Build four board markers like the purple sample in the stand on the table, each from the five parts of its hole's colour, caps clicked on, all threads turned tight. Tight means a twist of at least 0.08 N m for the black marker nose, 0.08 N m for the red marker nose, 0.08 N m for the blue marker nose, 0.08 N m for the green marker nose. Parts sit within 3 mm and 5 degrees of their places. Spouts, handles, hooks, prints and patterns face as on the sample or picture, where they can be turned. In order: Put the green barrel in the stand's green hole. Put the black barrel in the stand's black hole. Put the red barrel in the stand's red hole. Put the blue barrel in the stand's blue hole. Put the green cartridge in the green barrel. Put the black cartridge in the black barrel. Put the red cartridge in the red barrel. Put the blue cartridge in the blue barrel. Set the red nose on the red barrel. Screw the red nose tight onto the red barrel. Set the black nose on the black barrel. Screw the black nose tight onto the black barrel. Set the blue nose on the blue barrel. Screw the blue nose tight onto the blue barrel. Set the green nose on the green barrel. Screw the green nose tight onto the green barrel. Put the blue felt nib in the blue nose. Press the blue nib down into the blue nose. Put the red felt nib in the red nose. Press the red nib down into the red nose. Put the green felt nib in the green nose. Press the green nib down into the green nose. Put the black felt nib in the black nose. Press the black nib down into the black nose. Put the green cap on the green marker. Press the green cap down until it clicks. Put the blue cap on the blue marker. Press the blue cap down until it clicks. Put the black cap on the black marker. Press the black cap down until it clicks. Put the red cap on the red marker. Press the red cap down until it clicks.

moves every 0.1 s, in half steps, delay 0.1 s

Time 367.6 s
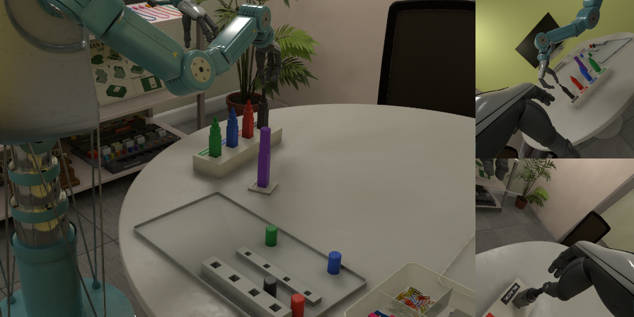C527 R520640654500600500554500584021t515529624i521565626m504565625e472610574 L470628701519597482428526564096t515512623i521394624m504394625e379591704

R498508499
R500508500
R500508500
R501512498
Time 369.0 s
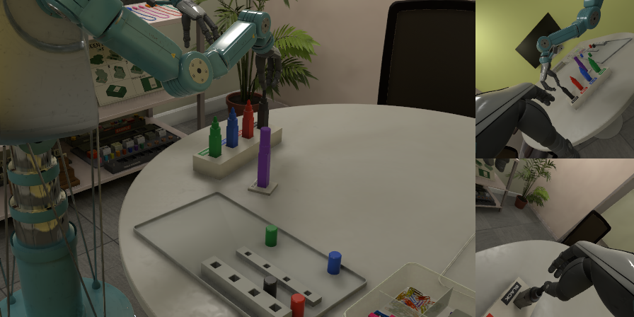C527 R520643655501600501554499584019t515531624i521565626m504565625e471611574 L470628701519597482428526564096t515512623i521394624m504394625e379591704

Rt500493502
hold
R499530495
R499524497t501495501
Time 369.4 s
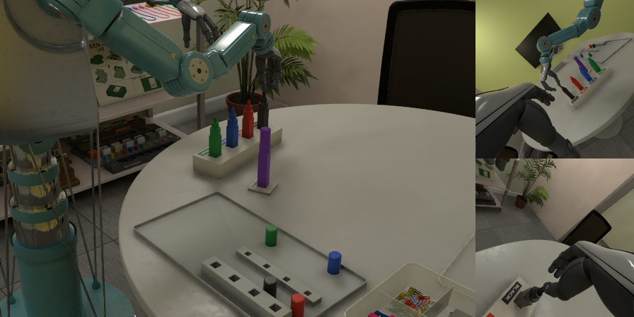C527 R520645654500600500554500584022t514528625i521565626m504565625e471611574 L470628701519597482428526564096t515512623i521394624m504394625e379591704

R499522497
R499524497
R499524497t501498501
hold
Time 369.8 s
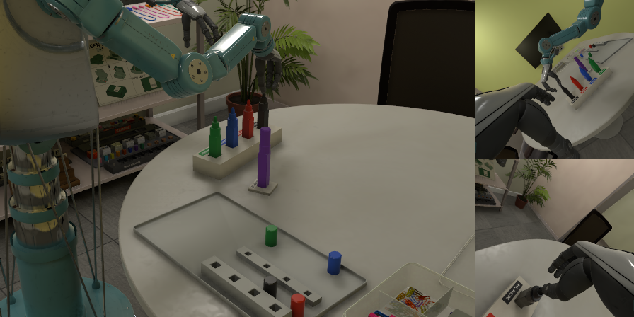C527 R521645654501600500554499584023t514527625i521565626m504565625e471611574 L470628701519597483428526564096t515512623i521394624m504394625e379590704

Rt502499500
hold
Rt502499500
hold
Rt502500501
hold
R498518496t503496501i500504500m500504500
R499496495t503491500i500507499m500507500
R498472487t503490500i500506500
R500454462500504500500t501492500
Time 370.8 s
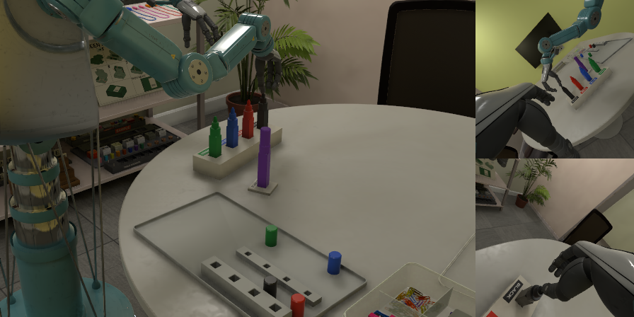C527 R520644654500600499554500584032t517523625i521569625m504570625e471611573 L470628701519597482428526564096t515512623i521394624m504394625e379591704

R501452430500506500500t499500500
R499464401500508500500t498503500
R499476382502510501500
R499484375500512500500
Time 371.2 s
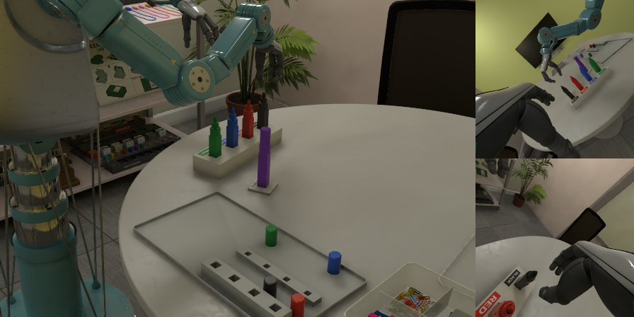C527 R520635637501600500558500581036t516521625i521572626m504572625e472615558 L470628701519597482428526564096t515512623i521394624m504394625e379591704

R498490372499512502500
R498494372499512502500
R501498372499514502500
R501502372499514502500
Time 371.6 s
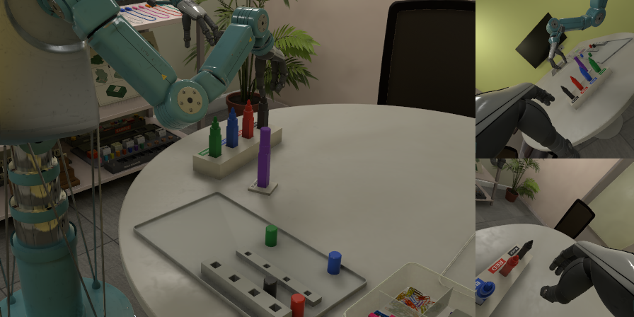C527 R520633611501600500565499576035t515522625i521572626m504572625e468617535 L470628701519597482428526564096t515512623i521394624m504394625e379591704

R498506372499516502500
R498510372500516500500
R500514373500516500500e443496416
R501518376497514501500e438498429
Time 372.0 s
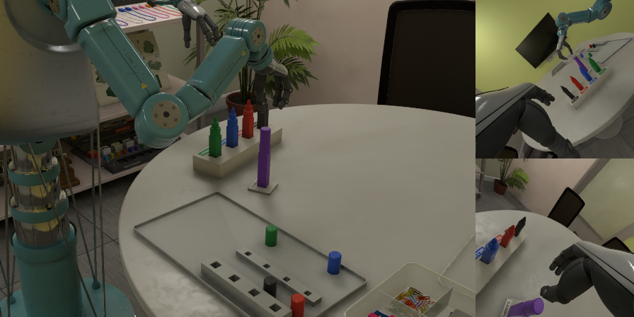C527 R520634583501600501574499568035t515522625i521572626m504572625e457616515 L470628701519596482428526564096t515512623i521394624m504394625e379591704

R501522376497514501500e434498439
R501526376497516501500e431498448
R498530377499516502500e432500458
R499536380500514500500
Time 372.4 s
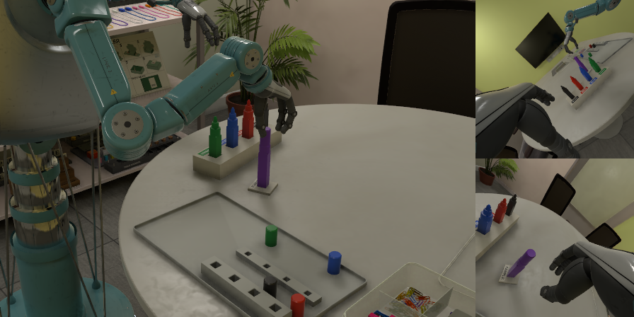C527 R519639557500600500581500559035t515522625i521572626m504572625e443616503 L470628701519597482428526564096t515512623i521394624m504394625e379590704

R499544382498514499500
R501556388497512501500
R501566395499512502500
R500572416500510500500
